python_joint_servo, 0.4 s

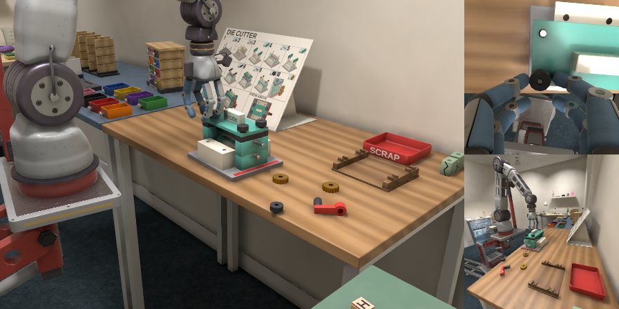R joints -7 11 132 0 37 84, 666 45 944, 0 0 -100, 22 -98 0, 30, tips 19 -23 146, 18 23 147, -18 23 147, -18 -23 147. Torso joints 383. Base. Camera 182 -938 1279, 46 80 -38, 87 -50 0
arm.servo_j([-0.118, 0.187, 2.310, 0.003, 0.644, 1.465])
arm.gripper.move(0.030)
arm.move_thumb(0.019, -0.023, 0.146)
arm.move_index(0.018, 0.023, 0.147)
arm.move_middle(-0.018, 0.023, 0.147)
arm.move_ring(-0.018, -0.023, 0.147)
torso.move(0.383)
base.move(0.000, 0.000, 0.000)

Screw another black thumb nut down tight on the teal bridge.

arm.servo_j([-0.122, 0.187, 2.311, 0.003, 0.642, 1.492])
arm.gripper.move(0.025)
arm.move_thumb(0.019, -0.020, 0.146)
arm.move_index(0.018, 0.018, 0.147)
arm.move_middle(-0.018, 0.019, 0.147)
arm.move_ring(-0.018, -0.020, 0.147)
